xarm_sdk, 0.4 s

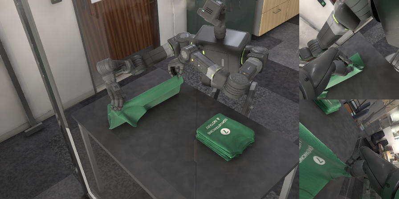R 657 -295 163, 21 -7 -97, 31 95 0, 0, tips 15 34 125, 22 48 125, 6 50 127, -12 47 122, -28 49 109. L 254 -164 163, -1 -1 -100, 31 95 -1, 0, tips 15 -36 125, 22 -51 126, 6 -51 126, -12 -47 122, -28 -49 109. Base. Camera 1547 562 1152, -64 -47 -62, -53 84 -9
right.set_servo_cartesian([656.8, -295.0, 163.1, -179.7, 12.9, 161.9])
right.set_gripper_position(3)
right.move_thumb(14.9, 34.0, 125.0)
right.move_index(21.9, 48.5, 125.1)
right.move_middle(6.5, 50.2, 127.2)
right.move_ring(-12.5, 47.5, 122.1)
right.move_little(-27.7, 48.8, 109.5)
left.set_servo_cartesian([254.2, -164.2, 163.3, -179.3, -0.3, 161.8])
left.set_gripper_position(0)
left.move_thumb(14.6, -36.4, 125.3)
left.move_index(21.6, -51.0, 125.9)
left.move_middle(5.7, -51.5, 126.1)
left.move_ring(-12.4, -47.5, 122.1)
left.move_little(-28.1, -49.3, 108.7)
base.move(0.0, 0.0, 0.0)

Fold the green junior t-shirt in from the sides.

right.set_servo_cartesian([647.5, -319.4, 191.7, -179.7, 13.6, 162.0])
right.set_gripper_position(0)
right.move_thumb(18.9, 69.9, 108.2)
right.move_index(18.3, 29.7, 116.0)
right.move_middle(4.8, 37.5, 120.2)
right.move_ring(-12.4, 47.3, 122.0)
right.move_little(-27.6, 48.7, 109.5)
left.set_servo_cartesian([245.2, -188.2, 191.1, -179.2, -0.3, 161.8])
left.move_thumb(19.1, -73.5, 107.3)
left.move_index(19.1, -30.7, 116.5)
left.move_middle(5.1, -40.4, 120.0)
left.move_ring(-12.4, -47.7, 121.9)
left.move_little(-27.9, -49.2, 108.7)
